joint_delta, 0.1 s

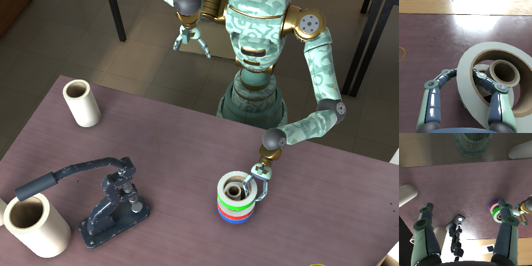R joints 153 35 -110 95 136 -102 -33, 340 -110 1150, 0 0 -100, 0 100 0, 83, tips 0 -50 96, 0 49 97. L joints 57 33 -43 91 24 -59 125, 598 148 908, 85 -11 -51, -13 -99 0, 12, tips 0 11 95, 0 -12 95. Torso joints 298. Camera 1111 238 2025, -50 -23 -84, -34 94 -5

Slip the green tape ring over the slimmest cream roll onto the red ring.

R499500500501500501500500 L477501484486478538517489t500471477i500538463
